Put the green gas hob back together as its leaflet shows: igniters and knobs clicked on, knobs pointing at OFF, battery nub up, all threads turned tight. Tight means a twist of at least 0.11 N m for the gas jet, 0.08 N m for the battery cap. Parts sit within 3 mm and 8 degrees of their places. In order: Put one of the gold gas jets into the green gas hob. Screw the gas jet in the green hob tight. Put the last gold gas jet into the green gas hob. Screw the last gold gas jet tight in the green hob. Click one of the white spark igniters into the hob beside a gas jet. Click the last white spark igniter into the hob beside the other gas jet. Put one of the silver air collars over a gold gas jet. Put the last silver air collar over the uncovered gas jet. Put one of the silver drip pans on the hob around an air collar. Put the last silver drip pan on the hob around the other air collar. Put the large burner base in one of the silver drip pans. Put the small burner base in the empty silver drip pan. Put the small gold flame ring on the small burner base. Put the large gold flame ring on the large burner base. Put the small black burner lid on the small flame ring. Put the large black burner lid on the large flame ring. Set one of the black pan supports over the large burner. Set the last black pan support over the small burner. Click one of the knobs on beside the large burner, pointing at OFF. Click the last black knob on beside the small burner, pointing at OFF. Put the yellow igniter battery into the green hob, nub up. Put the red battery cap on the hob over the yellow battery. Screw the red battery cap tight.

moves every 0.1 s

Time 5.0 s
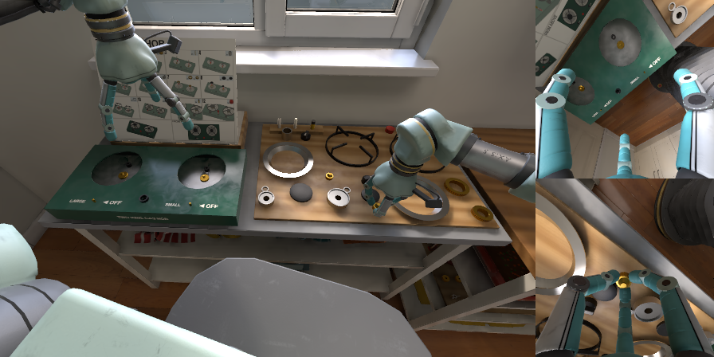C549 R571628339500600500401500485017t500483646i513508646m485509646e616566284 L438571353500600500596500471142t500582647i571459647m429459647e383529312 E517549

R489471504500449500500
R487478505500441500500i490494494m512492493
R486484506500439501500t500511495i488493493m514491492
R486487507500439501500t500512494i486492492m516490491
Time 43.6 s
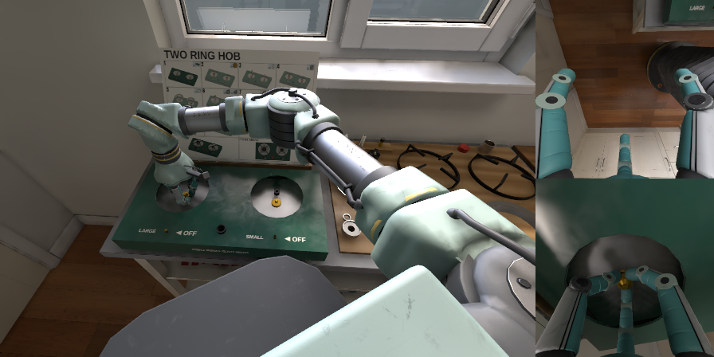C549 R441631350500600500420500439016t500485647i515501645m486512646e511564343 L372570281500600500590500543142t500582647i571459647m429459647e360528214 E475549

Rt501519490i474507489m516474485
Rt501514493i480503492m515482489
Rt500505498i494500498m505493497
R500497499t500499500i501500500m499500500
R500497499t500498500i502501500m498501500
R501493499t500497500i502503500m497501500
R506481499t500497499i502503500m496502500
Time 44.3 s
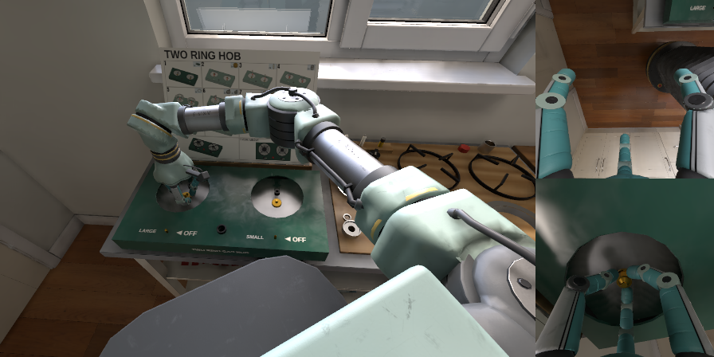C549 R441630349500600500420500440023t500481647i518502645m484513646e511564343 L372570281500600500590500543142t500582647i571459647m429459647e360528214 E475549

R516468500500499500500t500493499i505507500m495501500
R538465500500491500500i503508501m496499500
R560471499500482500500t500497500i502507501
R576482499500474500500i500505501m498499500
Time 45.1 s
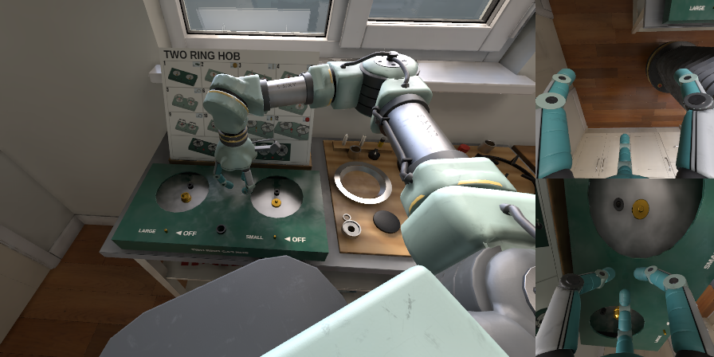C549 R483618349499600500467500406033t500476646i521512646m479513646e550552351 L372570281500600500590500543142t500582647i571459647m429459647e360528214 E475549

R581499498500455499500
R581500498500453500500
R582499498500452500500
R582499498499452499500
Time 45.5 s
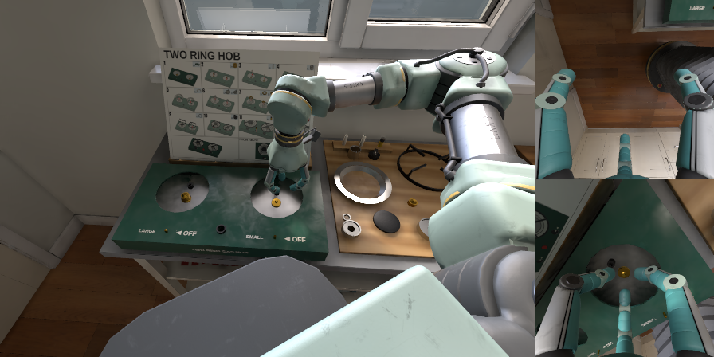C549 R512618349499600500524501403033t500476646i521512646m479513646e579548345 L372570281500600500590500543142t500582647i571459647m429459647e360528214 E475549

R581499498500451499500
R581499499500451499500
R581499499500452500500
R581499498500454499500
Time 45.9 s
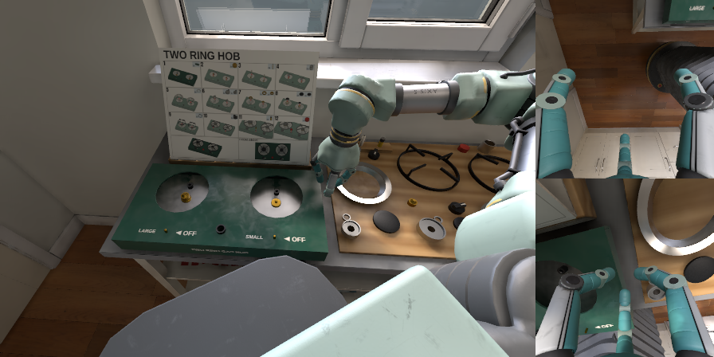C549 R541618349499600500574501433033t500476646i521512646m479513646e605548329 L372569282500600500590500543142t500582647i571459647m429459647e360528214 E475549

R580499498500455499500
R580499498500458499500
R580499498500461499500
R580501498500465499500
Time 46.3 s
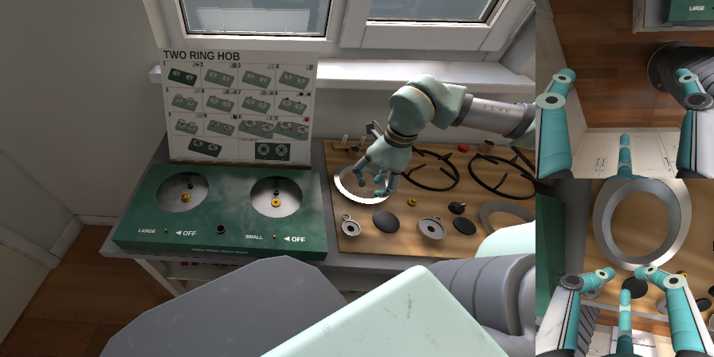C549 R570618349499600500597500478033t500476646i521512646m479513646e623554307 L372569282500600500590500543142t500582647i571459647m429459647e359528215 E475549

R579503498500469499500
R573508498500476499500
R564513498500484499500e512511466
R547519499e507508478
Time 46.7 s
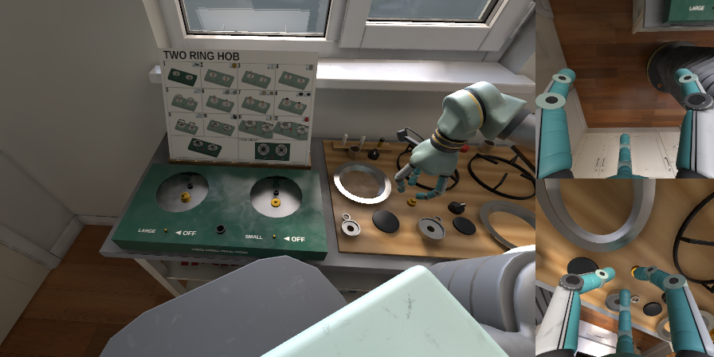C549 R595622349500600500600500505033t500476646i521512646m479513646e631560290 L372569282500600500590500543142t500582647i571459647m429459647e359528215 E475549

R531521500e503508488
R515516499e501505495
Re500502499
hold
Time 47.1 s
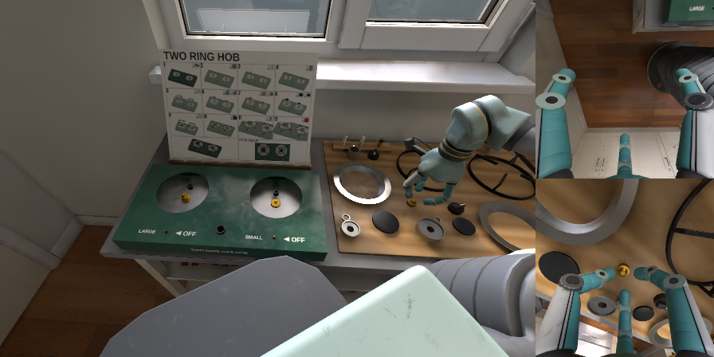C549 R601628349500600500600500506033t500476646i521512646m479513646e632562286 L372570282500600500590500543142t500582647i571459647m429459647e359528215 E475549

R499499499500499500500
hold
hold
R499505499
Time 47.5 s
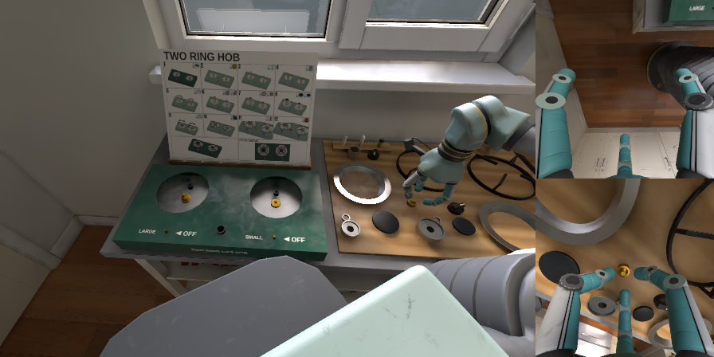C549 R601628349500600500600500507033t500476646i521512646m479513646e632562286 L372570282500600500590500543142t500582647i571459647m429459647e359528215 E475549

R499512498
R499519498
R499520498
R500514499
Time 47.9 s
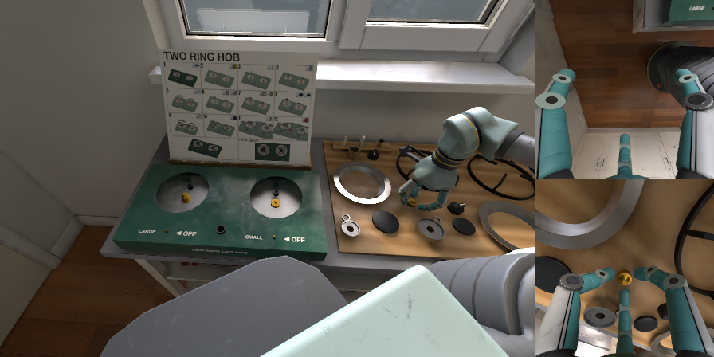C549 R601635348500600499600500507033t500476646i521512646m479513646e632562287 L372570282500600500590500543142t500582647i571459647m429459647e359528215 E475549

R500506499
hold
Rm500499500
hold
Rt500504500i497499500m503498500
Ri496498500m504497500
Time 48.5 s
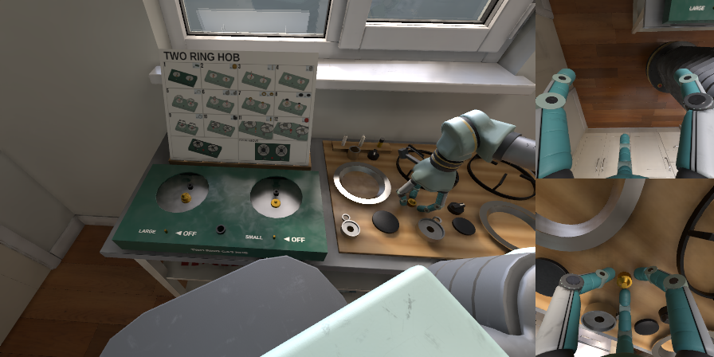C549 R601635349500600500600500507032t500476647i521512646m479513646e632562287 L372570282500600500590500543142t500582647i571459647m429459647e359528215 E475549

Rt500505500
Rt500505500i496498500m504497500
R500500499t500505500i496498500m505497500
Rt500505500i496498500
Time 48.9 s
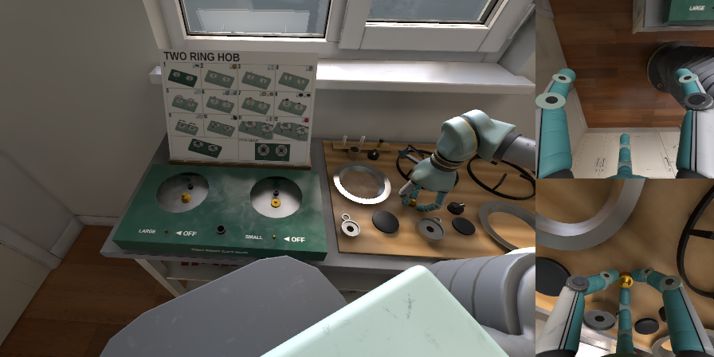C549 R601635348500600499600500507023t500482647i516510647m481512647e632562287 L372570282500600500590500543142t500582647i571459647m429459647e359528215 E475549

Rt500499500i500499500m505496500
Ri501500500m506496499
hold
Rm507495499
hold
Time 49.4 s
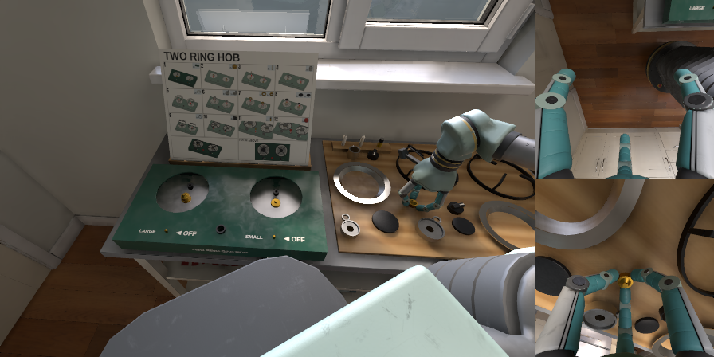C549 R601635348500600499600500507023t500481647i516509647m482511648e632562288 L372570282500600500590500543142t500582647i571459647m429459647e359528215 E475549

hold
Rm508494498
hold
Rm509494498
Rt500504499i495497498m509494496
Rt500509497i489494495m515490492
Rt500513494i484491491m520487488
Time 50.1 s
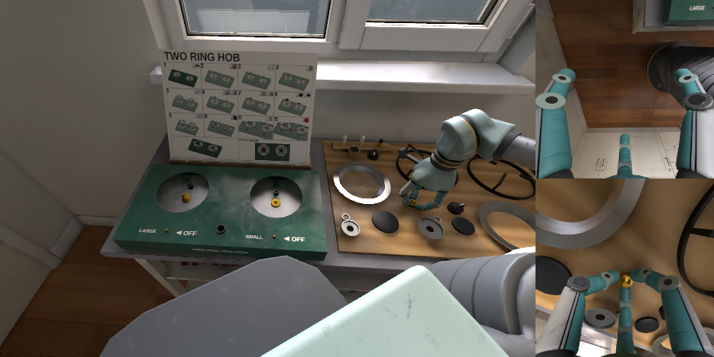C549 R601635348501600499600499507019t500483646i515508646m484510648e632562288 L372570282500600500590500543142t500582647i571459647m429459647e359528215 E475549

R499499501i484491491m520488488
R498485500501499501500
R492469500501496501500m519488489
R474459499501486500500i485492492m518488489
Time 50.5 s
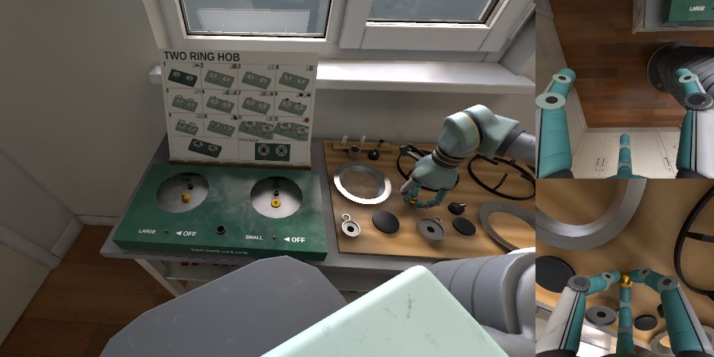C549 R600631348500600499600500508017t500484646i514507646m485510647e632562287 L372570282500600500590500543142t500582647i571459647m429459647e359528215 E475549

R452460497501474500500e493491522
R434471498500462500500e487489537
R426481498500455500500
R424491498500449500500
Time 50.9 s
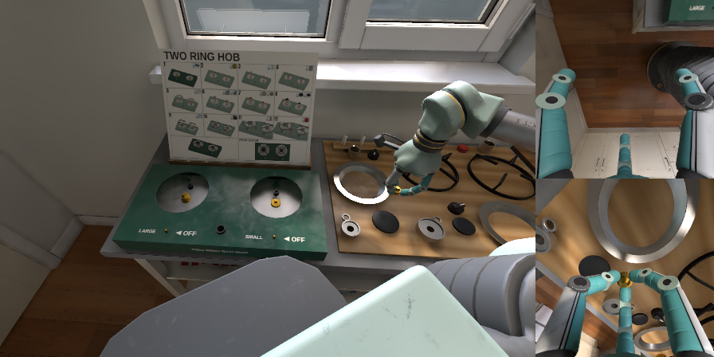C549 R580620348500600500588500547017t500484646i514507646m485510647e628558298 L372570282500600500590500543142t500582647i571459647m429459647e359528215 E475549

R424496497500446500500
R425498497500444500500
R425499497499444501500
R424498498499444501500
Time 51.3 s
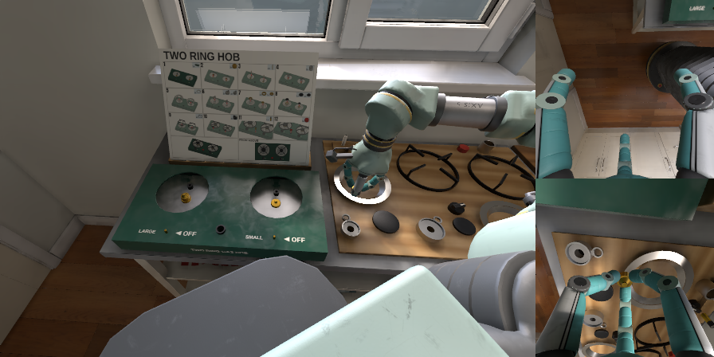C549 R552619347501600500539499592017t500484646i514507646m485510647e615550318 L372570282500600500590500543142t500582647i571459647m429459647e359528215 E475549

R423499498500446501500e439481557
R423499498500450501500
R425500497500455501500
R430503497500464501500
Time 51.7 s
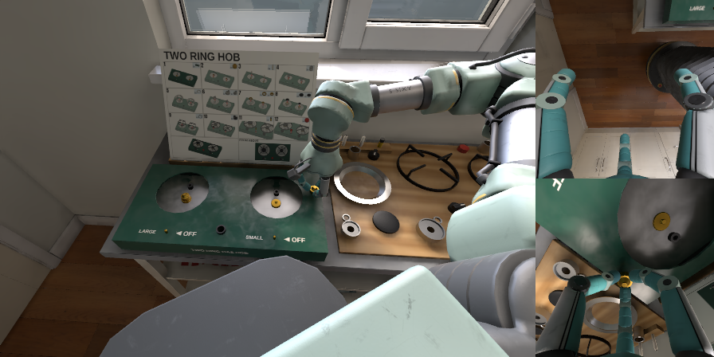C549 R525619347501600500476500597017t500484646i514507646m485510647e593544337 L372570282500600500590500543142t500582647i571459647m429459647e360528214 E475549

R438506497500474501500t500512494i485493492m517488490
R452510498500485501500
R466512499
R482509499
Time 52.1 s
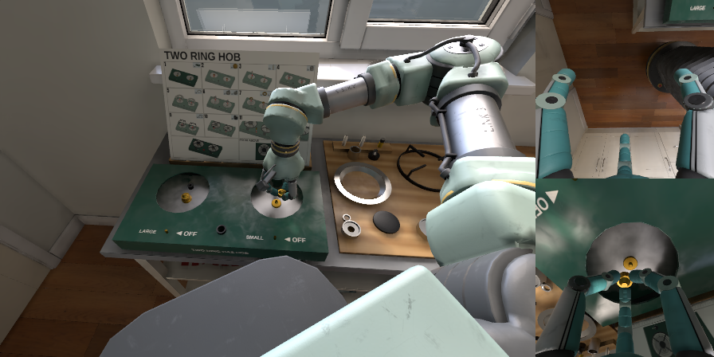C549 R506623346500600500453501588017t500484646i514508646m485509648e574545346 L372570281500600500590500543142t500582647i571459647m429459647e360528214 E475549

hold
hold
R501499499
hold
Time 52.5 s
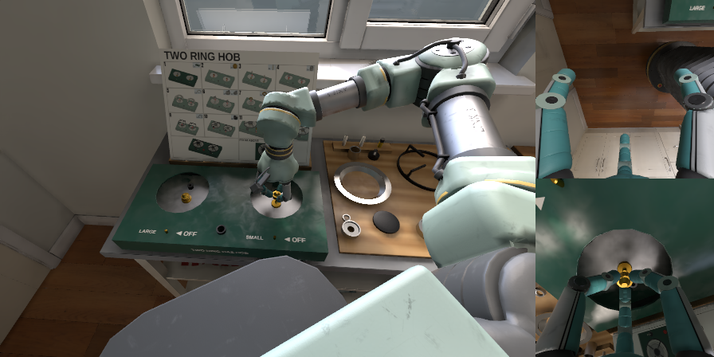C549 R504624346500600500453500588017t500484646i514508646m485509648e572545347 L372570281500600500590500543142t500582647i571459647m429459647e360528214 E475549

hold
hold
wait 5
R501507499501500499500
R501515499501500498500
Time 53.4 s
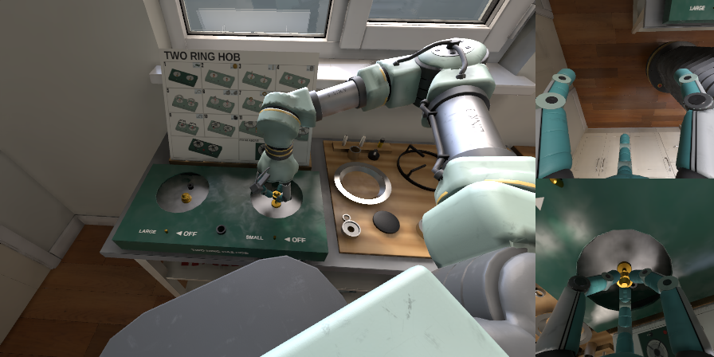C549 R504625346500600500453500588017t500484646i514508646m485509648e571546347 L372570281500600500590500543142t500582647i571459647m429459647e360528214 E475549

R501518499
R501514499500504499500
R500507499500524499500
R500502499501547500500
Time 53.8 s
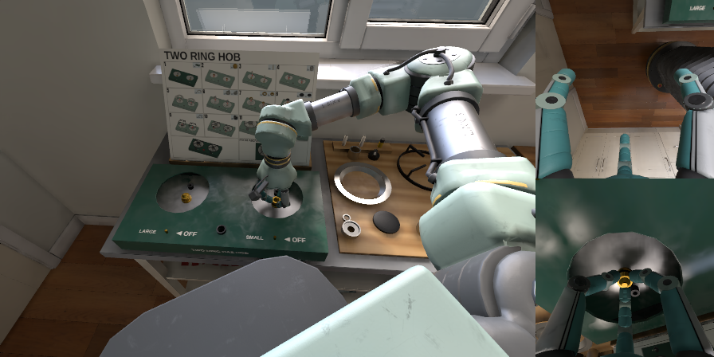C549 R504630346502600500460501592017t500484646i514507646m485509648e570549348 L372570281500600500590500543142t500582647i571459647m429459647e360528214 E475549

R501500500500564500500
R501500500500569500500
R501500500500570500500
R501500500500570500500
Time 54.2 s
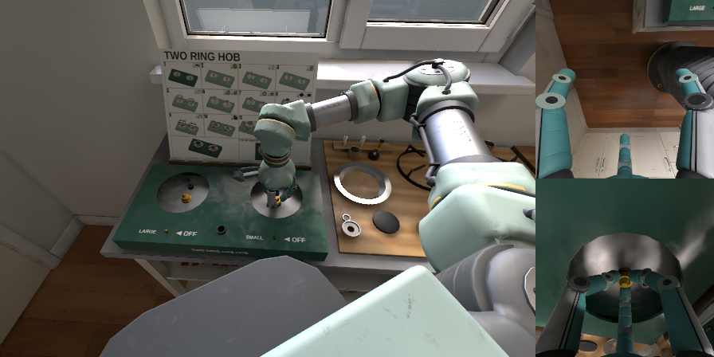C549 R504630346502600499538500592017t500484646i514508646m485510648e571554347 L372570282500600500590500543142t500582647i571459647m429459647e360528214 E475549

R501500500500570500500
R501500500500570500500
R501500500500570500500
R502500499500570500500
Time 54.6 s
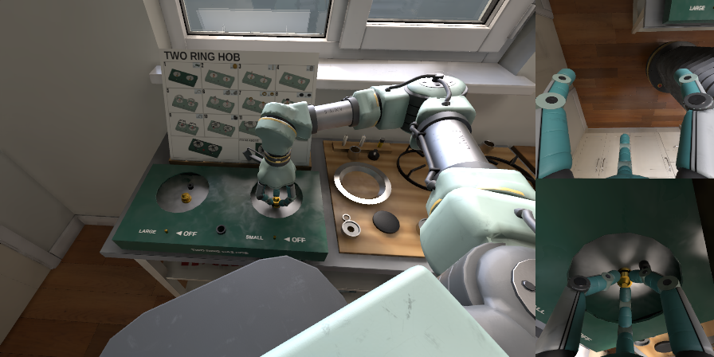C549 R504630346501600497595500531017t500484646i514508646m485510648e573560347 L372570282500600500590500543142t500582647i571459647m429459647e360528214 E475549

R502500499500570500500
R501500499500570500500t500513493i486492492m516488491
R501500499500571500500
R501500499500571500500
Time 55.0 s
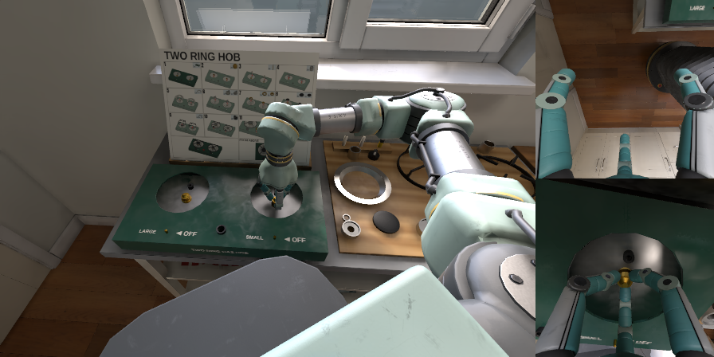C549 R504630346498600498585500448017t500484646i515507646m485510648e575566345 L372570282500600500590500543142t500582647i571459647m429459647e360528214 E475549

R501500499500570500500
R501500499500570500500
R501500499500570500500
R501500499500570500500
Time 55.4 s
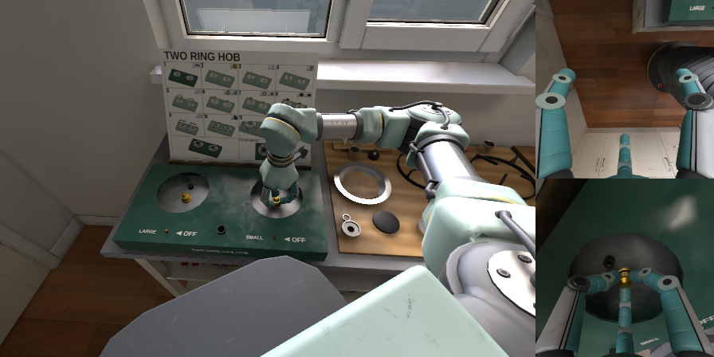C549 R504630346497600500516500401017t500484645i515507646m485510648e576573344 L372570282500600500590500543142t500582647i571459647m429459647e360528214 E475549

R501500499500570500500
R501500499500570499500t500512494i484493492
R500500498500570499500
R500500499500570500500
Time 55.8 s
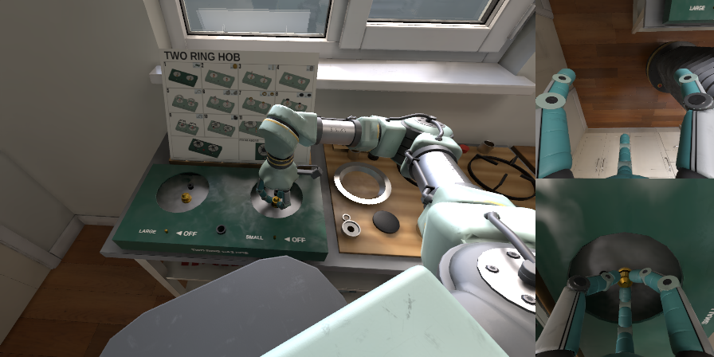C549 R504631346499600501436500423017t500484646i515507646m485510648e575579343 L372570282500600500590500543142t500582647i571459647m429459647e360528214 E475549

R500500499500570500500
R500500499500567500500
R500500499500547500500
hold
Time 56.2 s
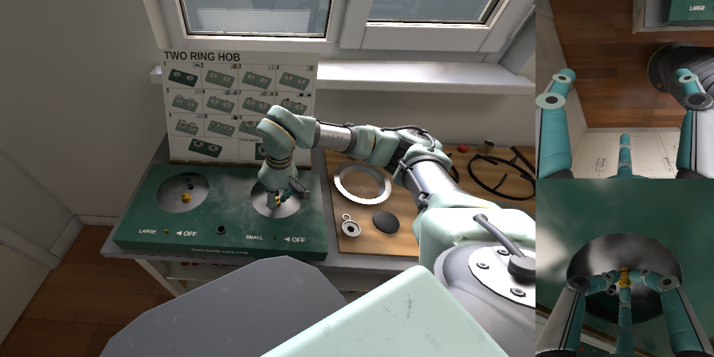C549 R504631346500600502400500492017t500484646i514507646m485509648e573585341 L372570282500600500590500543142t500582647i571459647m429459647e360528214 E475549

hold
R501500500500501500500
hold
Rt500510496i488495494m512491494
R501500499500499500500t500503498i496498498m504497498
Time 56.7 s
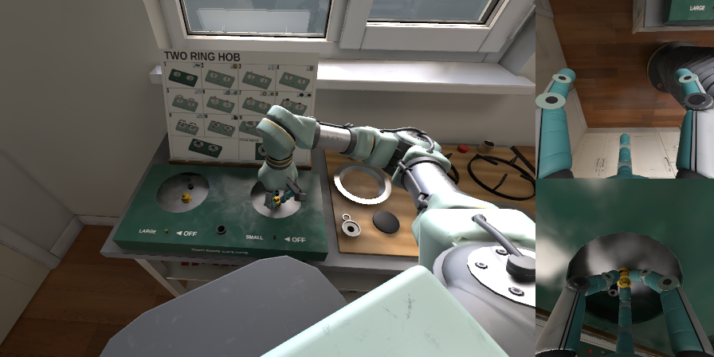C549 R504631346500600502400500497017t500484646i515507646m485510648e573586341 L372570282500600500590500543142t500582647i571459647m429459647e360528215 E475549

R501499500500494500500t500499500i501500500m499500500
R500496500500475499500t500498500i502501500m498501500e501478508
R500494500500455499500t500497500i503502500m497502500e502469510
R501493500500439499500t500496500i503502500m497502500
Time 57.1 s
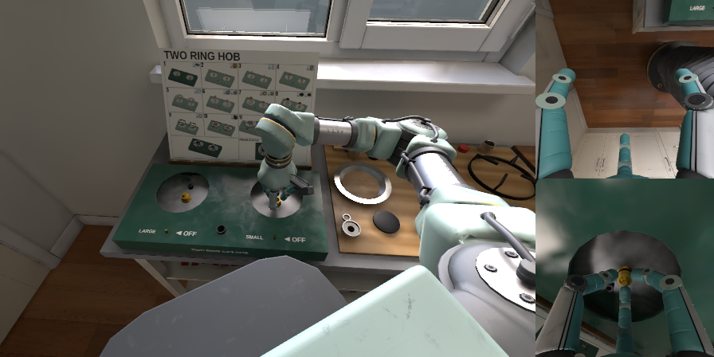C549 R504629346500600502407501463024t500480646i518509646m482511648e573580343 L372570282500600500590500543142t500582647i571459647m429459647e360528214 E475549

R501495499499433499500t500496500i504503500m496502499
R501498499499432499500i502502500
R501499500499432499500
R501499500500432499500
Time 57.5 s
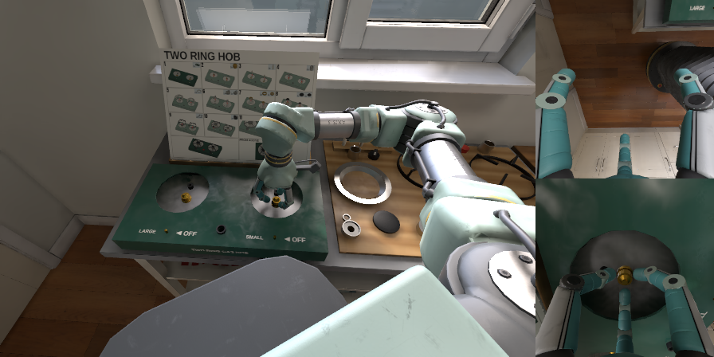C549 R504629346500600501466501406031t500477646i520511646m479512647e574572345 L372570282500600500590500543142t500582647i571459647m429459647e360528214 E475549

R501498499500431499500i500501501m500499500
R501498499500431499500
R501499499499431499500
R501499500499431499500
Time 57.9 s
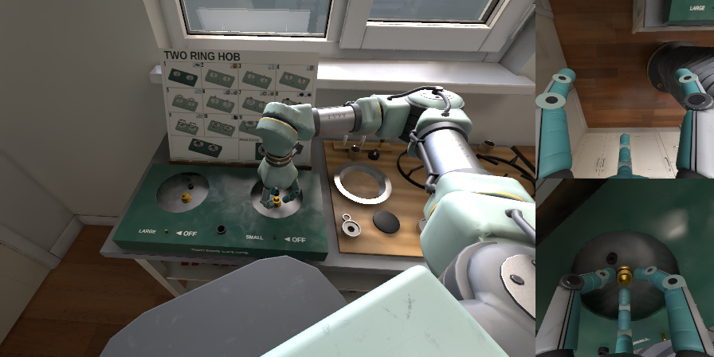C549 R504629346501600501549501413031t500477646i520512647m479512647e574565346 L372570281500600500590500543142t500582647i571459647m429459647e360528214 E475549

R501499499499431500500
R500498499500431500500
R501499499500431500500
R500499499500432500500
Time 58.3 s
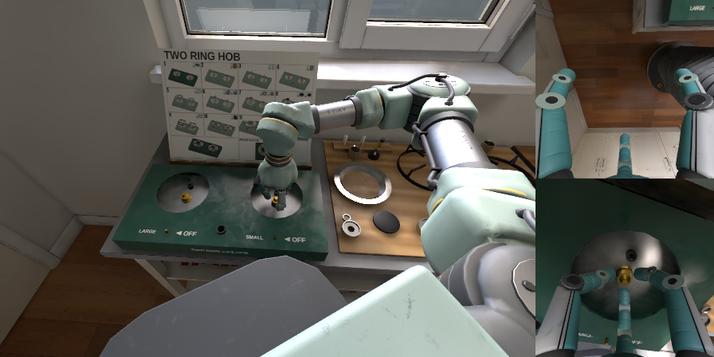C549 R504629346500600501598500480031t500477646i520512647m479512647e573559346 L372570281500600500590500543142t500582647i571459647m429459647e360528214 E475549

R501499500500433500500e497491501
R501498500499434500500
R501499500500433499500
R501499499500432499500
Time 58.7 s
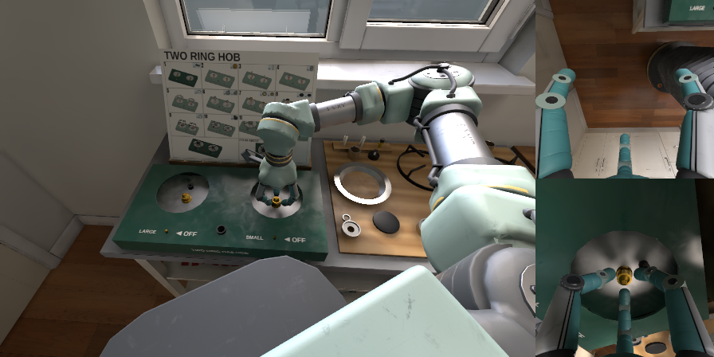C549 R504629346500600501581499559031t500477646i520512647m479512647e573555347 L372570281500600500590500543142t500582647i571459647m429459647e360528214 E475549

R500499499500431500500
R501499499499431500500
R501501499499431500500
R501503499500431500500
